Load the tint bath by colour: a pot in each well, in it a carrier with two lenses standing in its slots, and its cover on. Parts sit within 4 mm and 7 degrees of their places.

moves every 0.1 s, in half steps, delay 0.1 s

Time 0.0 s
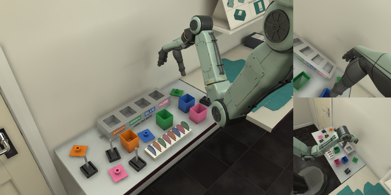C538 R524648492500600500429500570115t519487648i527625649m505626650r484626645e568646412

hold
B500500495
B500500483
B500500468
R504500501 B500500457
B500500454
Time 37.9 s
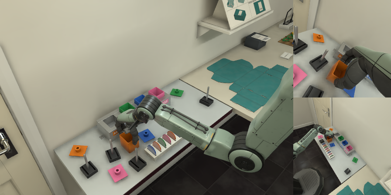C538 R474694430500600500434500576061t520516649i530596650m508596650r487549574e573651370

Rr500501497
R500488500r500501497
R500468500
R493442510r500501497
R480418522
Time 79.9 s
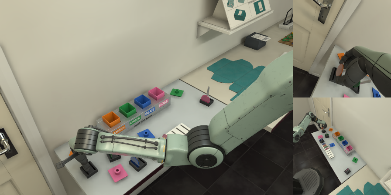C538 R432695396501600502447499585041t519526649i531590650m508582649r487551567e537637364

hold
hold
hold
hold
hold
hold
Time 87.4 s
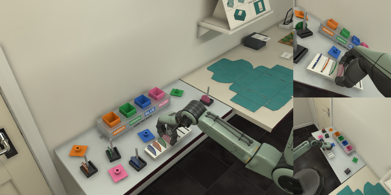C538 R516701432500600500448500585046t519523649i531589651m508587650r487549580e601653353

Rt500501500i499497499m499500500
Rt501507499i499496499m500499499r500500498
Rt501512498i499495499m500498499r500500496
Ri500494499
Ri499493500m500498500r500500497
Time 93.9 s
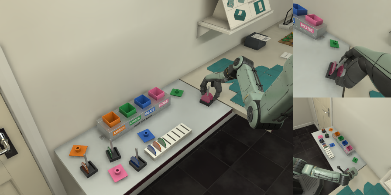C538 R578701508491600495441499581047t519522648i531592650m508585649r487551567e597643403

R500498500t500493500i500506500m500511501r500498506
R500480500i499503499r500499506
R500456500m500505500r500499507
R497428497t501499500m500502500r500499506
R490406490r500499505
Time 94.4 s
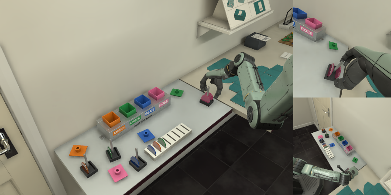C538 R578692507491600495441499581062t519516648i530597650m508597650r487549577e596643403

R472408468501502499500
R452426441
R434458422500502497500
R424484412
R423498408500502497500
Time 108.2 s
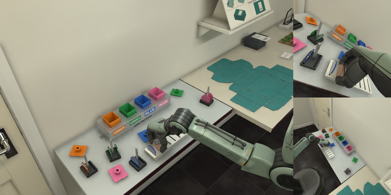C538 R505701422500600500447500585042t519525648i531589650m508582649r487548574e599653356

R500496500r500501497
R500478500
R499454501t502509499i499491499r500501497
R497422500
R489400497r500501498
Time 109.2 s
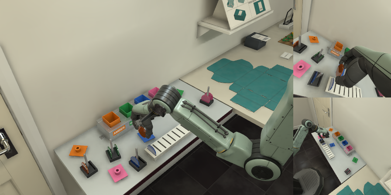C538 R485673416501600501447500585042t519525649i531589650m508581649r487552568e577652365

R383504465
R386514465
R388522466
R388532466501500504500
R395542468
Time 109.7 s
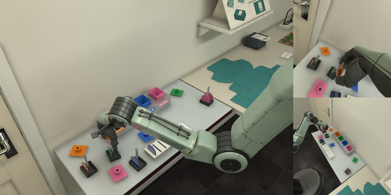C538 R453677407501600501448499585042t519525649i531589650m508581649r487552568e553645367

R414564474
R438582482
R468576489
R489556497
R499532501
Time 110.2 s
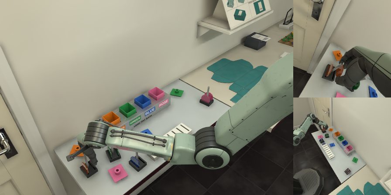C538 R438695402500600501448499585042t519525649i531589650m508581649r487552568e543640366

hold
hold
R503502500500500500500
hold
hold
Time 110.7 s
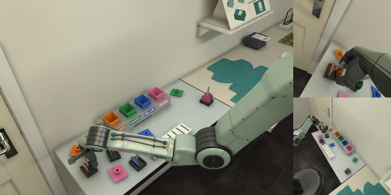C538 R438697402499600501447498585042t519525649i531589650m508581649r487552568e543640366

hold
R500502500503502500500
R499504499507504499500
R499504499504504499500
hold
R500504500
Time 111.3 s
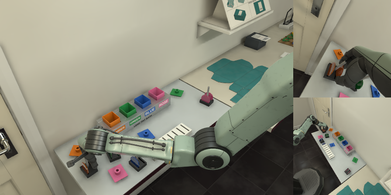C538 R438697402500600504450496586042t519525649i531589650m508581649r487552568e542640366

R501508501t503509499
R503510503496500504500
R503512503491500508500
R506512503491500511500
R506510503491500511500
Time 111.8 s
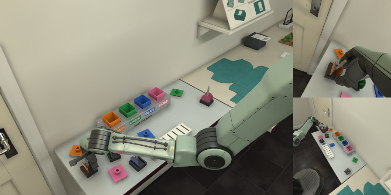C538 R438700402495600499450498586042t520525649i531589650m508581649r487552568e546642366

R503504503
hold
hold
R500502500t501507499i499493499
R500502500t500502500i500498500
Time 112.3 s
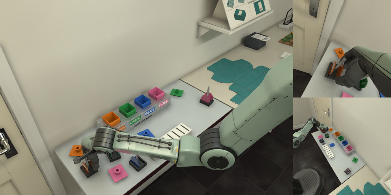C538 R438701403492600497450499586042t520525649i531589650m508581649r487552568e547642367

R500502500499500501500t500499500i500501500
Rm500501500
Rt500499500i500501500m500502500
Ri500501500m500502500
Rt500497500i500503500m500504500
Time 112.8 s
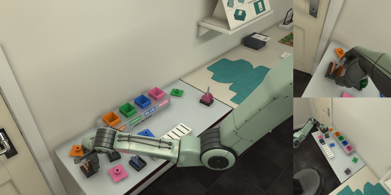C538 R438701402492600497450499586046t520523649i531591651m508583649r487552568e547642367

Rt500494500i500505500m500509501r500499503
R501496501t500492500i500507500m500512501r500499506
R500478500t500495500i499504500r500499506
R500452500i499501499r500499506
R504422502m500502500r500498505
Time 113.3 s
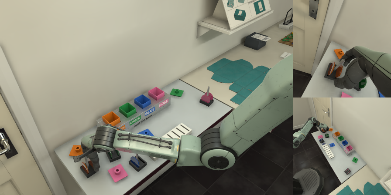C538 R438696403492600497450499586062t519515649i531597650m508596650r487550575e547643367

R514404503501500499500r500498504
R542408509r500499503
R575426517502500496500
R598456525500498494500
R611482529500498494500
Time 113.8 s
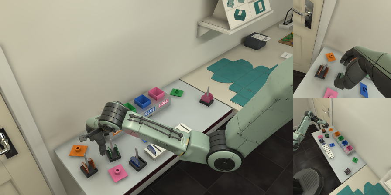C538 R453675406493600498449498586063t520515649i530597650m508597650r487549580e556646367

R617502530502500493500
R615514528502500493500
R614524527502500493500
R613532528502500493500
R605542527503500494500
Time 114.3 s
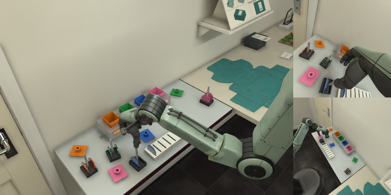C538 R485679414498600499449500586063t520515649i530597650m508597650r487549580e581653364

R593548522503500494500
R563548514
R532542508
R511526503
hold
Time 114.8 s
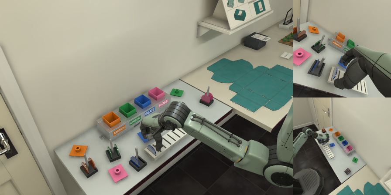C538 R500690417500600500449500586063t520515649i530597650m508597650r487549580e595653359

hold
hold
hold
hold
hold
R500512500
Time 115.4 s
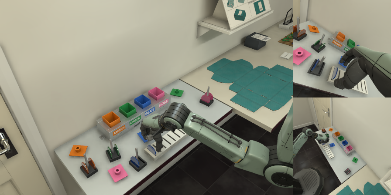C538 R500690417500600500449500586063t520515649i530597650m508597650r487549580e595653359

R500526500
R500534500
R500536500
R500534500
R500528500499502501500
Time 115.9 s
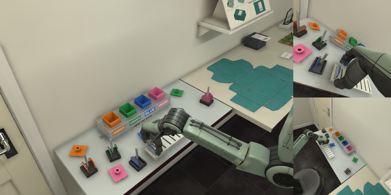C538 R500698417500600500449500586063t520515649i530597650m508597650r487549580e596653358

R500516500
hold
hold
hold
Rt500504499i500497500m500497500
Rt500507499i500493500m500493500
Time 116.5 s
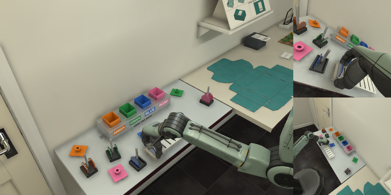C538 R500701417500600500449500586061t520516649i530596650m508596650r487549580e597653358

Rt500510500i500490500m500490500
Rt500510500i500490500m500490500
Rt500502500i500499500m500499500r500500499
Rt501505499i500499499m500501499r500500497
Rt501508499i499497499m500500499r500500496
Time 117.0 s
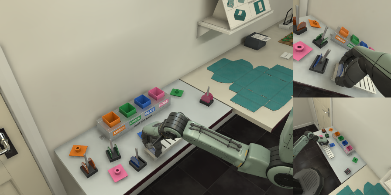C538 R500701417500600500449500586046t519524648i531590650m508587649r487549578e597653358

Rt501507499r500500496
Rt501508499i499493500m500497500r500500497
Ri500492499m500497500r500500497
Ri500491499r500500497
Rt501508499m500498500r500501497
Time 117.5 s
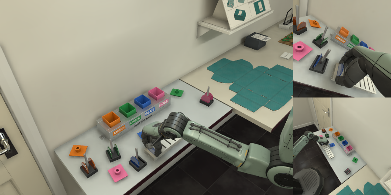C538 R500701417500600500449500586042t519526648i531590650m508584649r487549573e597653358

Rt501509499r500501497
R500486500r500501497
R500464500
R494434497500498500500i499491499r500501498
R489406491
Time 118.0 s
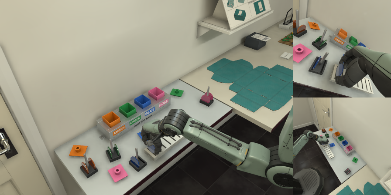C538 R499693417499600500449500586041t519526649i531590650m508582649r487550568e595653358

R472434480501496499500
R447510462501492499500
R443560458501492499500
R463562469501494501500
R482542484
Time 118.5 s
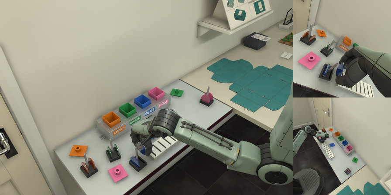C538 R488694409500600502444499583041t519526649i531590650m508582649r487551568e590653361

R496520496t503509499r499501499
R500504500
R500500500500500500500
hold
hold
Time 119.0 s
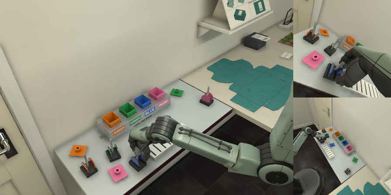C538 R488696408500600502444498583042t520526649i531590650m508582649r486552567e590653361

hold
hold
R501504499501502501500
R501508499503504503500
hold
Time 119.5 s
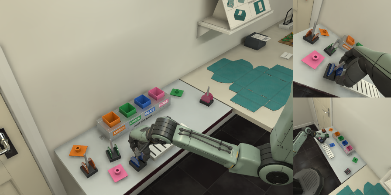C538 R488697408499600503445497584042t520526649i531590650m508582649r486552567e591653360

R500502500
R500506500
R500510500499500501500
R501512501496500504500
R503510503491500508500
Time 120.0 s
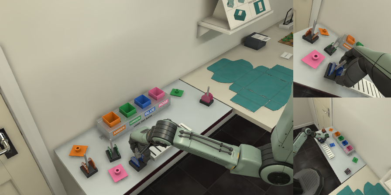C538 R488699408497600501446497584042t520526649i531590650m508582649r486552567e592653360

R506510503490500510500
R506510503490500510500
R503506503
R501502501500502503500
R500500500
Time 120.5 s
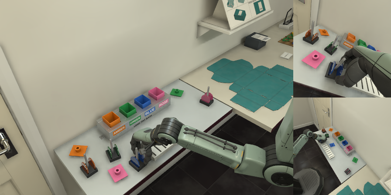C538 R488701409491599495446499584042t520526649i531590650m508582649r486552567e594653359

R500500500500500500500
hold
hold
Rt502507499i499493499
R500502500t501502500i499498500
Rt500499500i500501500
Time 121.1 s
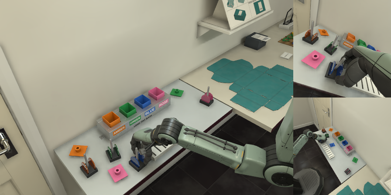C538 R488701409491599495446499584042t520526649i531590650m508582649r486552567e594653359

R500500500499500501500m500501500
Rt500499500i500501500m500502500
Rt500499500m500502500
Rt500497500i500503500m500504500
Rt500494500i500506500m500509501r500499504
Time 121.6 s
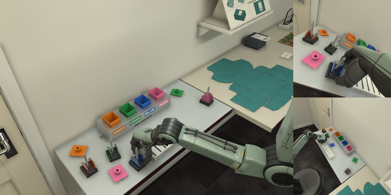C538 R488701409490599494446499584046t520523649i531592650m508584649r486552567e595653359

R500498500t500492500i500507500m500511501r501497507
R500480500i500503500r501497508
R500456500501500499500m500504500r500499507
R496426498i499498500r500500505
R486402497m500501500r500500503
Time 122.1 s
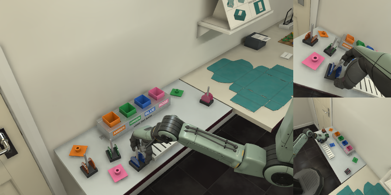C538 R488694409490599495446499584063t520515649i531598650m508596650r486549577e593653360

R456408492500512497500r500500502
R425426486500526494500t499500500
R404454481502532493500
R396480481502534493500
R399492481502532493500
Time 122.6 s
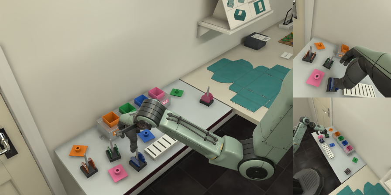C538 R471675406493600498464500593063t519515649i530597651m508597650r486549579e565649365

R407492481502530496500
R413492481500530497500
R421494484500528497500
R430498487502524496500
R435500487499522496500
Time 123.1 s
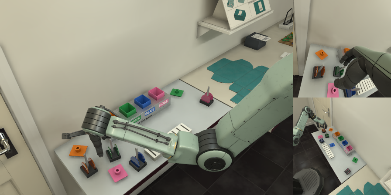C538 R447674401497600500492500600063t519515649i530597651m508597650r486549579e536636364

R441502490500522497500
R451508492501514499500
R465512492500506500500
R483510497
R496502498
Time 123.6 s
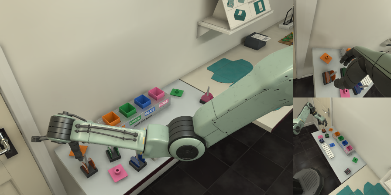C538 R434676398500600500506500600063t519515649i530597651m508597650r486549579e522625363

hold
hold
hold
hold
hold
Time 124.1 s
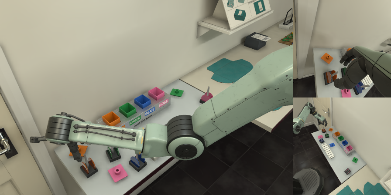C538 R433676398500600500506500600063t519515649i530597651m508597650r486549579e522625363

R501514501500502500500t500503500i500498499m500498500
R500528503t500506500i500494499m500494500
R499536501t500509500i500491500m500491500
R500540500t500510500i500490500m500490500
R500538500t500511500i500490500m500490500
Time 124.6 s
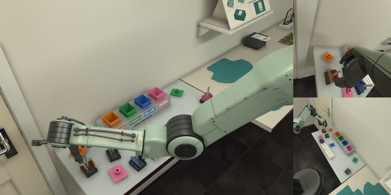C538 R433682399500600500507500600048t519522649i530589650m508589650r486549579e522625363

R500530500500500500500t500510500i500490500m500489500
R500516500t500510500m500495500
Rt500504500i500495500m500495500
Ri500499500m500499500
Rt500503498i500497499m500497499r500500499
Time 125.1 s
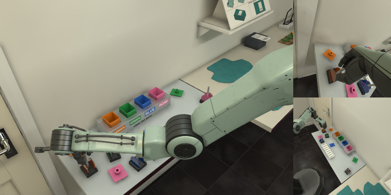C538 R433688398500600500507500600022t519536649i530576650m508576650r486549579e521624363

Rt500502500i500498500m500498500r500500501
Rt500504500i500496500m500495500r500500501
hold
Rt500505500i500495500m500495500
Rt500504500i500496500m500495500
Rt500504500i500495500m500495500
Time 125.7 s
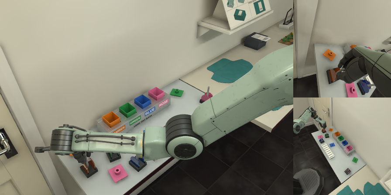C538 R433688398500600500507500600009t520542649i530570650m508569650r486549580e521624363

Rt500504500i500495500m500495500
Rt500504500i500495500m500495500
Rt500504500i500495500m500495500
Rt500502499i500500499m500499499r500500499
Rt500503498i500500499r500500497
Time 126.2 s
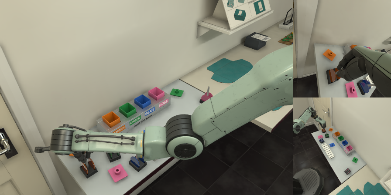C538 R433688398500600500507500600000t520545649i531564650m508564650r486549580e521624363

Rt500505498i500499499m499497498r500500496
Rr500500496
Ri500498500r500500497
R501498501m500498500r500501498
R504498504497500506500r500501498
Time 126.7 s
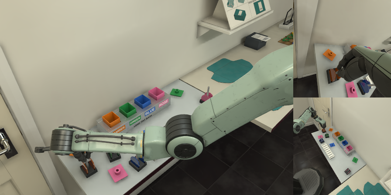C538 R433688399500600500507500600000t520547648i531564650m508563649r486549574e521625363

R510498507494500511500
R514498509490500512500
R511496509488500511500
R507494507491500508500
R503494503496500504500
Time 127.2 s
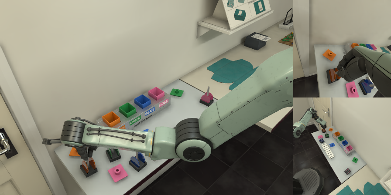C538 R436687400490599492506509599000t520547648i531564650m508563650r486550573e529631366

R500488500
R500484500
R501482501
R501482504
R504478513
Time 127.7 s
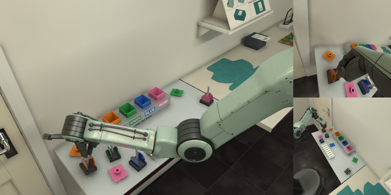C538 R436683401490599492506509599000t520547648i531564650m508563650r486550573e529631366

R507468524
R513460540
R516452554
R522450570501500499500
R525452584
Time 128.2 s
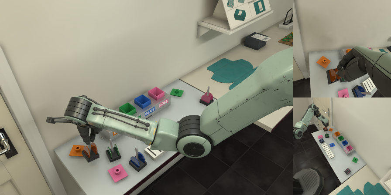C538 R439672413490599492506509599000t520547648i531564650m508563650r486550573e530631372

R528458593503500497500
R529462597
R529468597500502497500
R529476594500502497500
R528488587503500497500
